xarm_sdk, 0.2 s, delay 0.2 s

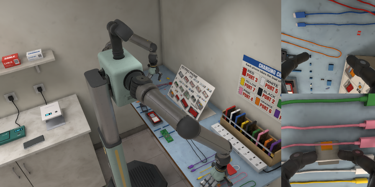R 314 -618 851, -2 1 -100, -100 -2 2, 31, tips 0 -26 129, 23 96 135, 0 23 130, -23 96 135. L 438 337 993, 0 1 -100, 100 -1 0, 64, tips 0 41 140, 23 -101 130, 0 -40 141, -23 -103 129. Base. Camera -286 -1141 2066, 29 75 -59, 90 -43 -10
right.set_servo_cartesian([314.2, -617.9, 851.2, 178.6, 0.7, -88.8])
right.set_gripper_position(212)
right.move_thumb(0.0, -26.5, 128.8)
right.move_index(23.0, 95.9, 134.9)
right.move_middle(0.0, 22.6, 130.2)
right.move_ring(-23.0, 95.7, 134.9)
left.set_servo_cartesian([437.7, 337.1, 992.6, 179.8, -0.4, 89.7])
left.set_gripper_position(430)
left.move_thumb(0.0, 41.3, 139.8)
left.move_index(23.0, -101.3, 130.4)
left.move_middle(0.0, -40.2, 141.4)
left.move_ring(-23.0, -102.6, 129.0)
base.move(0.0, 0.0, 0.0)

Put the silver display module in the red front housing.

right.set_servo_cartesian([315.8, -617.6, 853.2, 179.1, 0.7, -88.8])
right.set_gripper_position(112)
right.move_thumb(0.0, -23.4, 127.8)
right.move_index(23.0, 94.3, 135.6)
right.move_middle(0.0, 18.6, 129.4)
right.move_ring(-23.0, 93.0, 137.1)
left.set_servo_cartesian([437.9, 337.0, 992.6, 179.8, -0.4, 89.7])
left.set_gripper_position(427)
left.move_thumb(0.0, 41.0, 139.7)
left.move_index(23.0, -102.4, 129.5)
left.move_middle(0.0, -40.8, 141.4)
left.move_ring(-23.0, -102.6, 128.9)
base.move(0.0, -0.1, 0.0)
